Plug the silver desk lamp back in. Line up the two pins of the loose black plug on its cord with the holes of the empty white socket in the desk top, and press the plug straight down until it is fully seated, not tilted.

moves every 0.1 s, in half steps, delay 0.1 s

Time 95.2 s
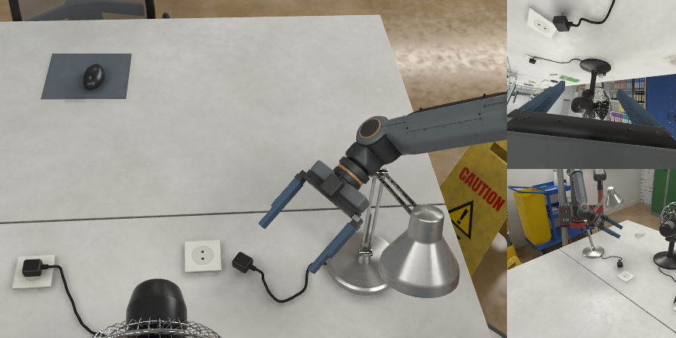C550 R524765427436550441568501427128e651671431

hold
R500496500
R501488498e501488498
R503476499e501476498
R503464499e501466498
R500456500e502462496
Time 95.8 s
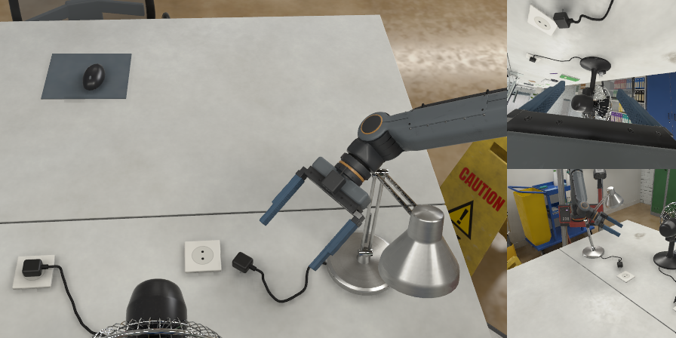C550 R525761427436550441568501427128e651669431

R501446498e507458495
R500448500e505460494
R500454500e504462497
R500460500e501464498
R500462500e501464498
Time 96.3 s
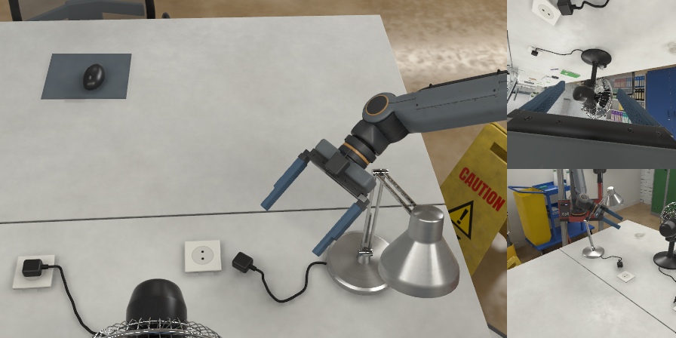C550 R525748427436550441568501427128e652658430

R500462500e501464498
R500462500e501464498
R500460500e501464498
R500460500e502464496
R500460500e501464498
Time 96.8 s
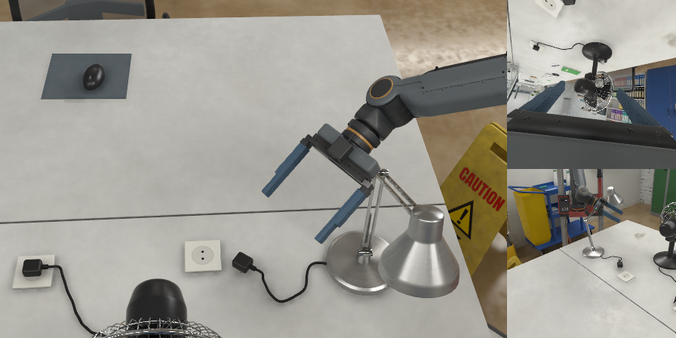C550 R525737427436550441568501427128e652648429

R499460502e501464498
R500460500e501464498
R500460500e502464496
R499460502e501464498
R499460502e501464498
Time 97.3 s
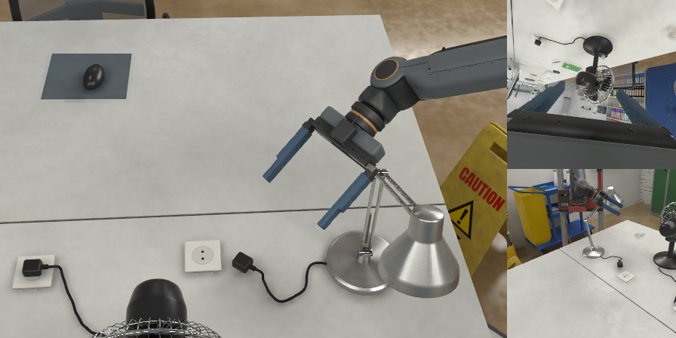C550 R525726427436550441568501427128e653638428

R499466502e498466499
R498476499e496470500
R497488501e496482500
hold
hold
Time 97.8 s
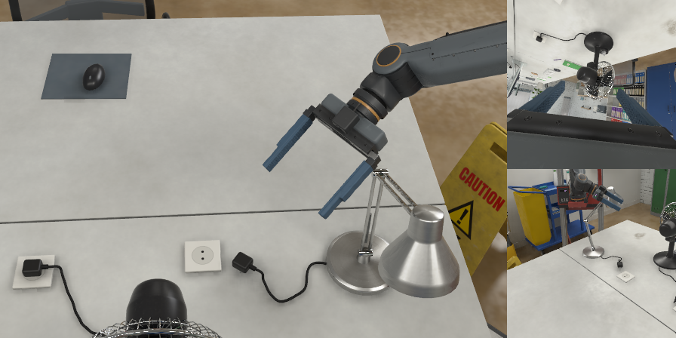C550 R524720427436550441568501427128e652631428

hold
hold
R496506503508498502497
R489516508515494505490
R485526513521492506500
R481534515528490507483
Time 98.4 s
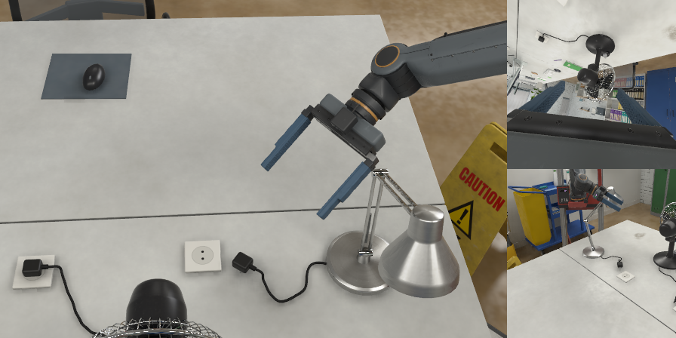C550 R523721428437552443570506428128e651631429

R481538515531488509500
R480540517531488509494
R481538515532488507500
R481540515532486507493
R483540516532486507500
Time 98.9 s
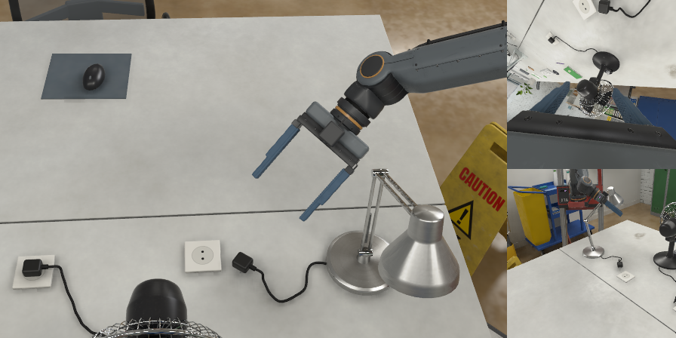C550 R518732432438562452576530442105e646634429

R486542515533486505493
R487542513533486505500
R485542513531484504493
R487542513532484503500
R487544513532484503494
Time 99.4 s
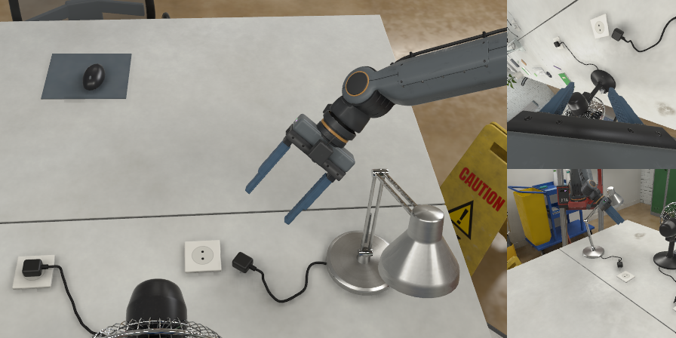C550 R514743436441571463580549466084e640637429

R489542513530482502500
R489544513531482500494
R490544511531482500500
R490542511531480500500
R490544511530480499500
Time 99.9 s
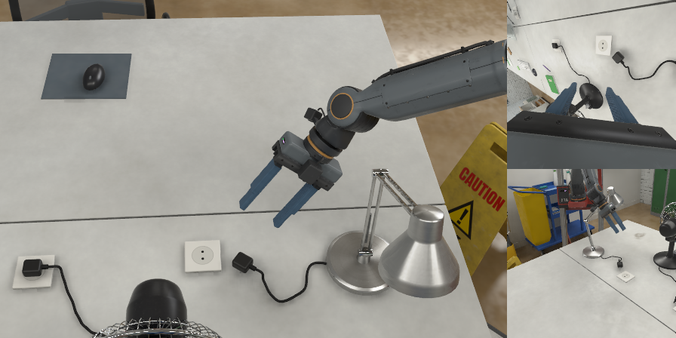C550 R511755440445580475583556496072e634641428

R490542511530480499500
R493544510529480496500
R493544510529480496500
R493544510529480496500
R494544508530478495500
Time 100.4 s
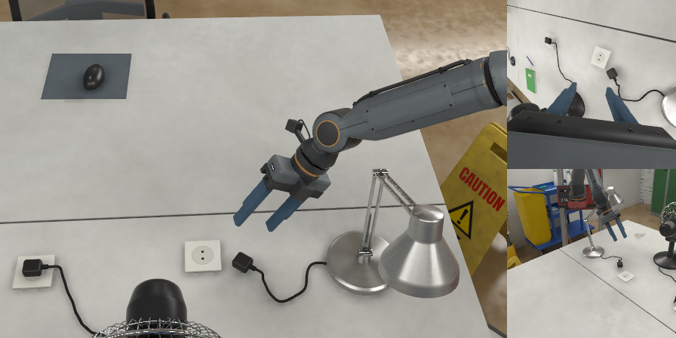C550 R508767442450586487581551527072e628646427

R494544508528478494500
R494544508528478494500
R496544509528478494500
R495544506527478491500
R494544508525478490500
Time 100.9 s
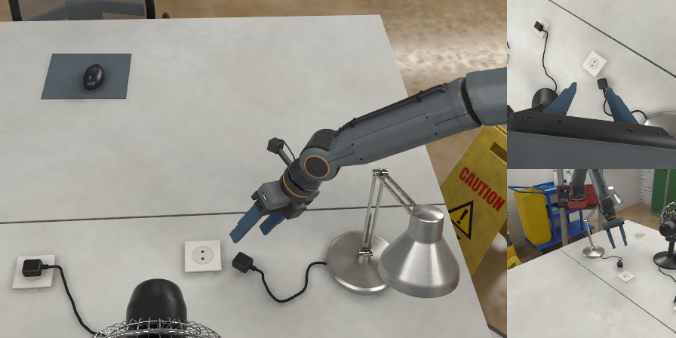C550 R507780445456590500575536556072e621652425

R496544509525478490500
R498544508525476490500
R497544505526476488500
R497540505523480489500
R497536505519482489500
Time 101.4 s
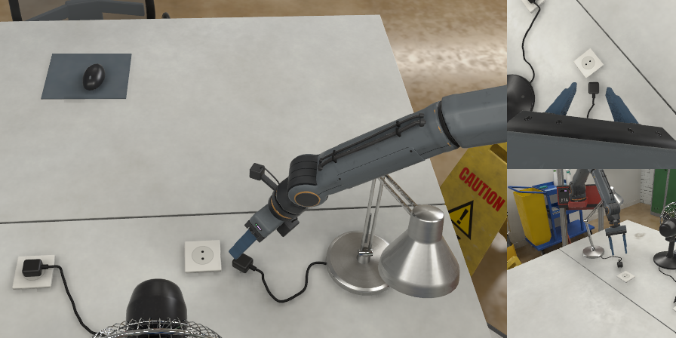C550 R506792447464592513562513577072e613660422

R498524504515486492500
R498516504510490494500
hold
R501506503
hold
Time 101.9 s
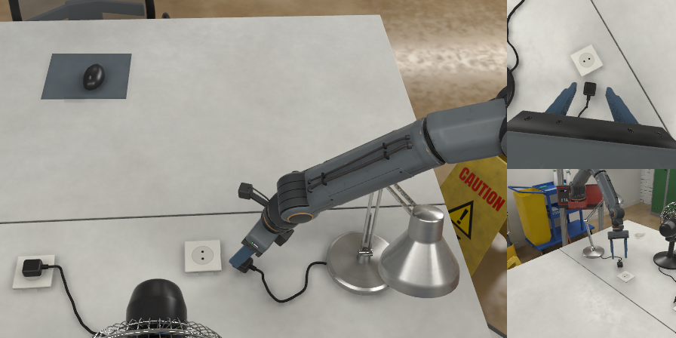C550 R505798448469593520553500585072e609665421

hold
hold
R498516499
R497534496502500501500
R497542496
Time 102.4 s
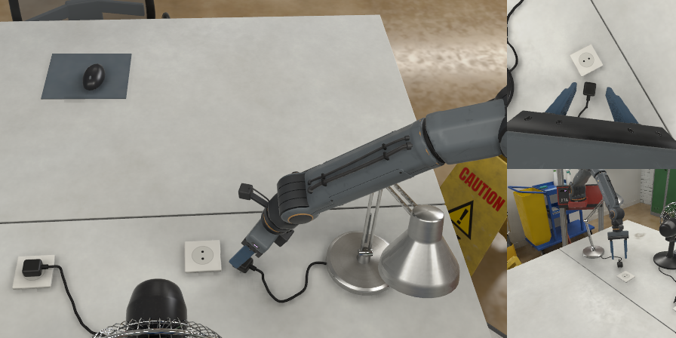C550 R505799448468593520553500585072e608666421

R498536499
R500530500
R500524500
R500516500
hold
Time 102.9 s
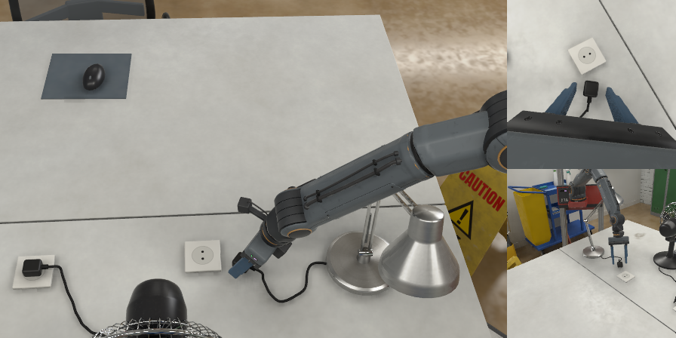C550 R505809448468593521553500585072e605671421

hold
R500500500500500500460
R500500500500500500460
R500500500500500500460
R500500500499500502460
R500500500500500500460
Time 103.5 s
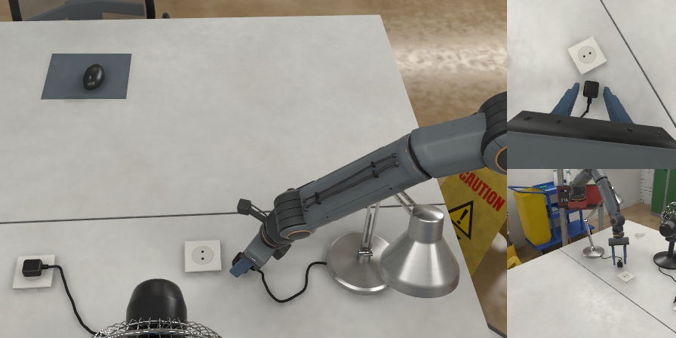C550 R505810448468593521553499585048e605672421

R502500501500500500490
R500500500500500500490
R500500500500500500490
hold
hold
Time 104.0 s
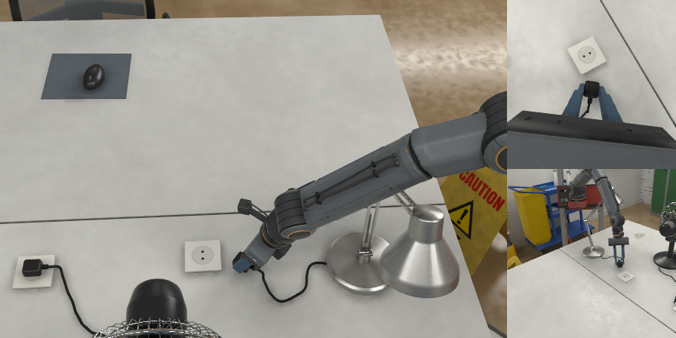C550 R505810448468592521553500585035e605672421

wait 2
R500480500500496500500
R498460499500490500500
R487450504500482500500
R475458510499474497500
R464470513499470497500
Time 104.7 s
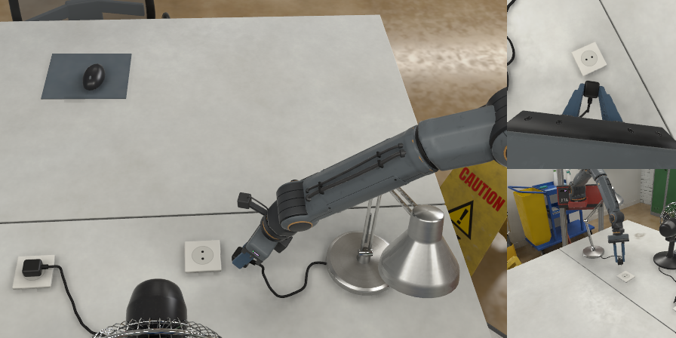C550 R504803448466592518547500588035e607668422

R460486513500468500500
R456496516500468500500
R456498516500468500500
R457502514500468500500
R459504515500468500500
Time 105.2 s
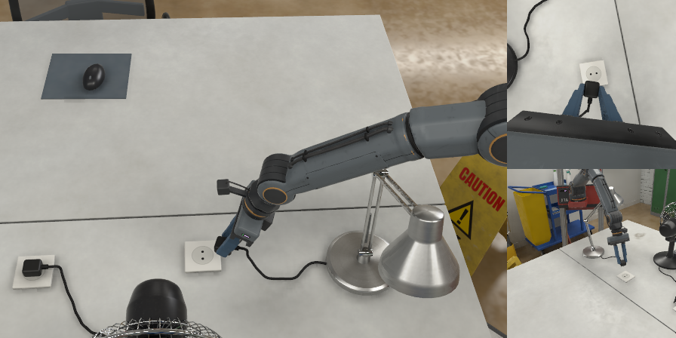C550 R493799451464593507519500598035e604674427

R462506514500470500500
R465506512500474500500
R475508510502480501500
R483512507501488503500
R489510504
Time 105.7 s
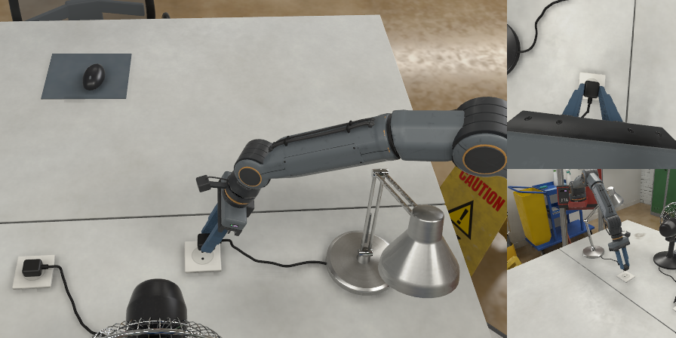C550 R484801455465594498493500600035e600686432

hold
R500500500
hold
hold
R498508499
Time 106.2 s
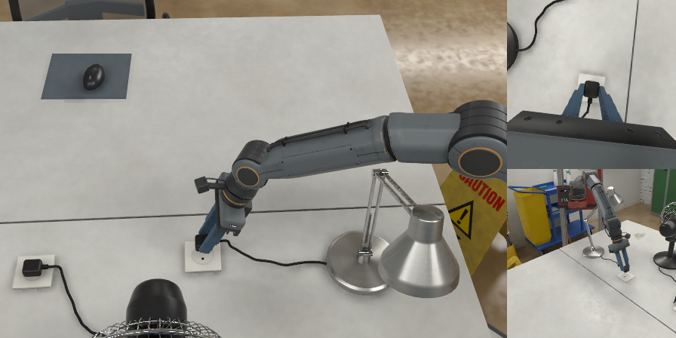C550 R482803455464593497491500600035e599688433

R496518500
R496520500
R496514500
R498512499
R500512500
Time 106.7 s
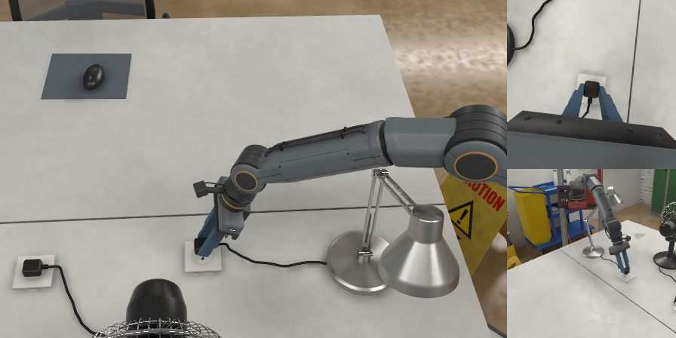C550 R482806455464593497491500600035e598691433

R500510500
R500510500
R502516501
R502518501
hold
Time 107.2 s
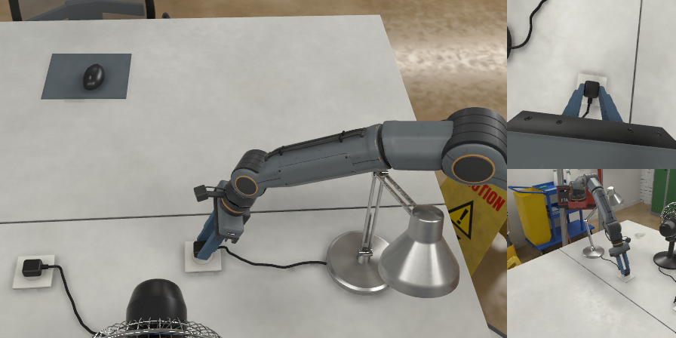C550 R481809455463593497491500600035e598693433

R503512499
hold
hold
R503514499498500504500
R503520499500500509500
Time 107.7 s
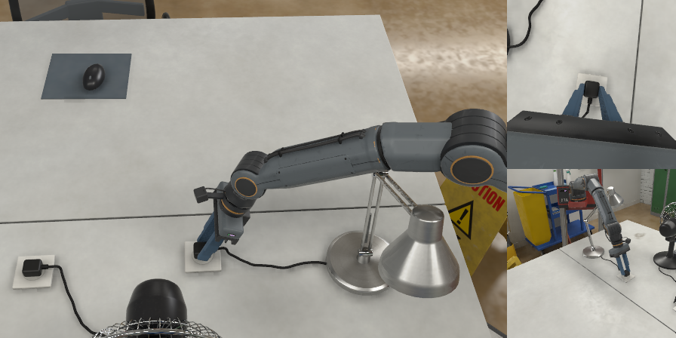C550 R481810455463593497491500600035e598693433

R502524501501500507500
R502530501
R502538501
R500542500
R500542500
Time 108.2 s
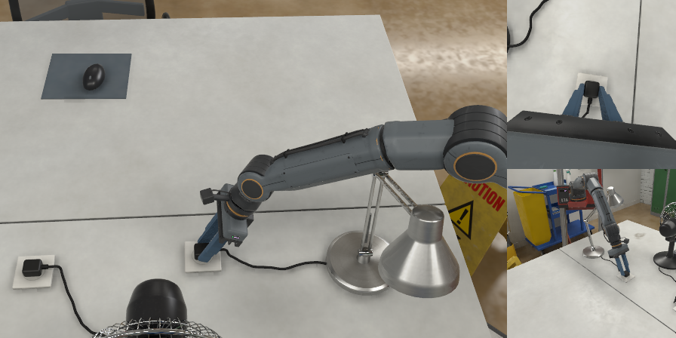C550 R482812455458591497491500600035e598692433

hold
R503534499
hold
R503532499
R503520499
R503506499
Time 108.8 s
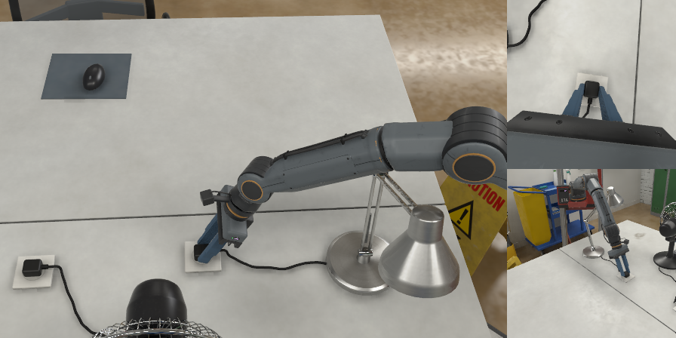C550 R481813455458591496491500600035e598693434

R503498499
R503492499
hold
hold
R502492501499500497537
hold
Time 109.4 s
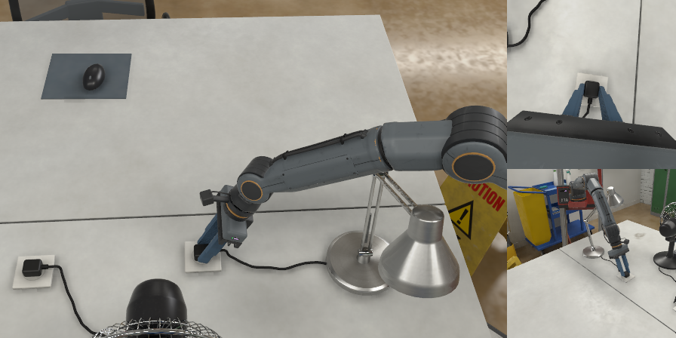C550 R481812455458591497491500600035e598692433

hold
hold
R503492499
hold
hold
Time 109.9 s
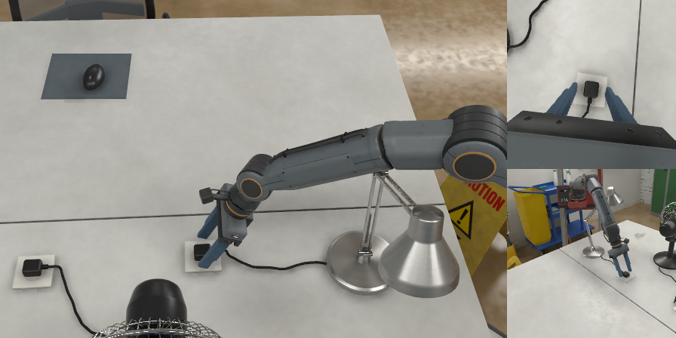C550 R482811455459591496491500600072e598692434

hold
R502490501
R502472501
R508452502
R518436500
R526428502
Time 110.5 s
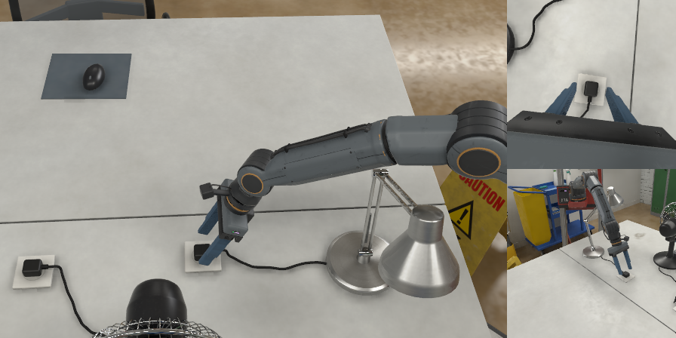C550 R482806455459591496491500600072e600687433

R532432503
R530448504
R521462502
R513480502
R504490500
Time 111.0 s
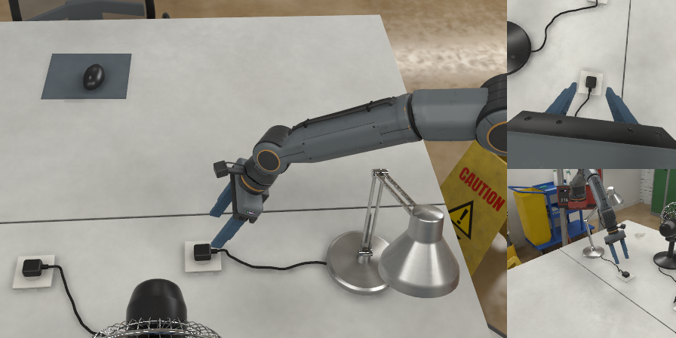C550 R489790456459591496491500600072e607672433

hold
hold
hold
hold
hold
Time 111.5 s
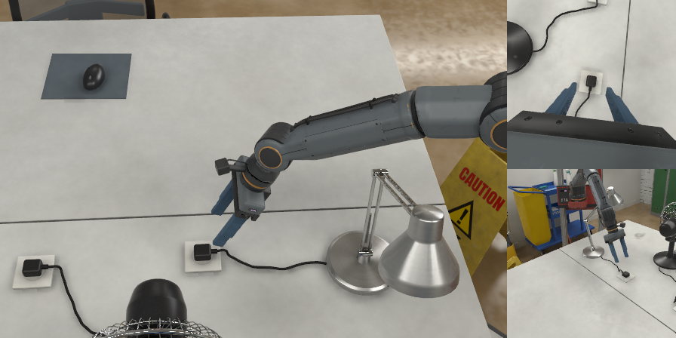C550 R490789455459591496491500600072e607672432

hold
hold
hold
hold
hold
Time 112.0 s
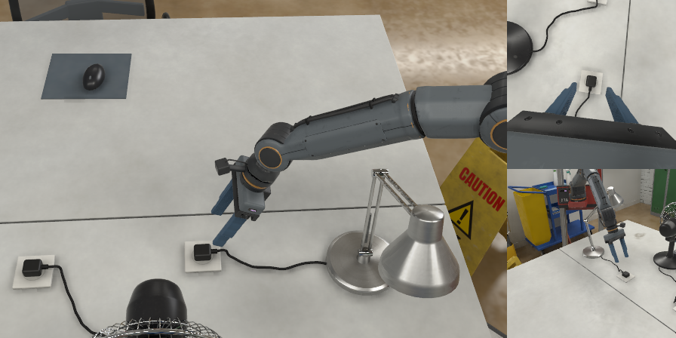C550 R490789456459591496491500600072e607672432

done
